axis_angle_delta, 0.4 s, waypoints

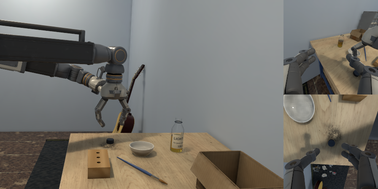R 654 126 83, -1 0 -100, -99 -12 1, 55, tips 0 -37 145, 12 35 146, -12 35 146. L 697 269 158, 79 -54 -30, -56 -83 2, 80, tips 0 49 145, 12 -48 146, -12 -48 146. Camera 562 -820 350, 20 97 -17, 98 -19 6

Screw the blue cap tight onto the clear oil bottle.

right position: 0.2 0.8 -1.7; rotation: -0.01 -0.04 1.00 3.6; gripper: 5.6; thumb: 0.0 0.0 0.0; index: 0.0 0.0 0.0; middle: 0.0 0.0 0.0
left position: 0.0 -0.1 -0.7; rotation: -0.22 -0.89 -0.40 2.8; gripper: 8.0; thumb: 0.0 0.0 0.0; index: 0.0 0.0 0.0; middle: 0.0 0.0 0.0
